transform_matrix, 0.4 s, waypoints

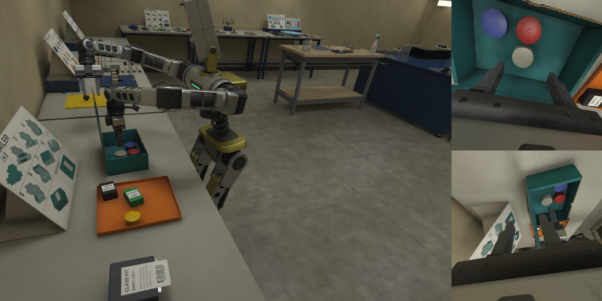R 517 -236 246, 8 49 -87, -99 13 -2, 44. L 467 -21 103, 1 -1 -100, 11 99 0, 76. Base. Camera 708 1100 708, -51 -70 -50, -83 54 9
right matrix: -0.103 -0.991 0.084 0.517 -0.861 0.131 0.492 -0.236 -0.498 -0.021 -0.867 0.246; gripper: 0.044
left matrix: -0.993 0.114 0.005 0.467 0.114 0.993 -0.006 -0.021 -0.006 -0.005 -1.000 0.103; gripper: 0.076
base: 0.000 0.000 0.000

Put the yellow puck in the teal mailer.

right matrix: -0.103 -0.991 0.084 0.517 -0.861 0.131 0.491 -0.236 -0.498 -0.022 -0.867 0.246
left matrix: -0.946 -0.325 -0.003 0.468 -0.325 0.946 0.002 0.116 0.002 0.003 -1.000 0.113; gripper: 0.077
